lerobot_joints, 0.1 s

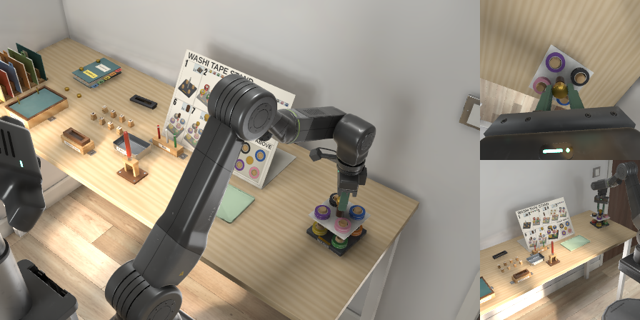R joints 9 45 69 0 66 -129, 624 -154 128, 0 1 -100, 87 49 0, 29. Torso joints 426. Base. Camera -324 -536 1126, 60 46 -66, 61 -79 1
{"j1.pos": 9.0, "j2.pos": 45.2, "j3.pos": 68.8, "j4.pos": 0.3, "j5.pos": 65.8, "j6.pos": -128.7, "grip.pos": 26, "t1.pos": 426.1, "forward.pos": 0.0, "left.pos": 0.0, "turn_left.pos": 0.0}

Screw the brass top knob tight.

{"j1.pos": 8.8, "j2.pos": 45.4, "j3.pos": 68.7, "j4.pos": 0.0, "j5.pos": 66.1, "j6.pos": -117.4, "grip.pos": 21, "t1.pos": 426.1, "forward.pos": 0.0, "left.pos": 0.0, "turn_left.pos": 0.0}
